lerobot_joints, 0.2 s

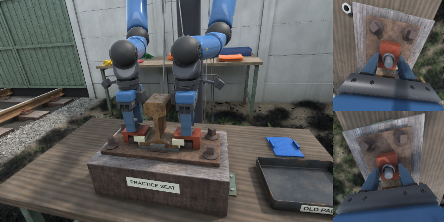R joints -16 27 65 0 -92 -76, 576 -75 209, 0 0 -100, -100 -2 0, 54. L joints -13 25 69 0 -93 -76, 572 102 208, 0 0 -100, 100 2 0, 54. Torso joints 820. Base. Camera 1072 192 486, -87 -27 -40, -27 96 -7
{"right_j1.pos": -15.8, "right_j2.pos": 26.9, "right_j3.pos": 65.4, "right_j4.pos": 0.0, "right_j5.pos": -92.4, "right_j6.pos": -75.5, "right_grip.pos": 57, "left_j1.pos": -13.1, "left_j2.pos": 24.7, "left_j3.pos": 68.7, "left_j4.pos": -0.1, "left_j5.pos": -93.2, "left_j6.pos": -76.0, "left_grip.pos": 57, "t1.pos": 819.8, "forward.pos": 0.0, "left.pos": 0.0, "turn_left.pos": 0.0}

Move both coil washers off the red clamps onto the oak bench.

{"right_j1.pos": -15.8, "right_j2.pos": 26.8, "right_j3.pos": 64.7, "right_j4.pos": -0.1, "right_j5.pos": -91.5, "right_j6.pos": -75.5, "right_grip.pos": 14, "left_j1.pos": -13.1, "left_j2.pos": 24.8, "left_j3.pos": 67.9, "left_j4.pos": -0.1, "left_j5.pos": -92.5, "left_j6.pos": -76.0, "left_grip.pos": 14, "t1.pos": 819.8, "forward.pos": 0.0, "left.pos": 0.1, "turn_left.pos": 0.0}
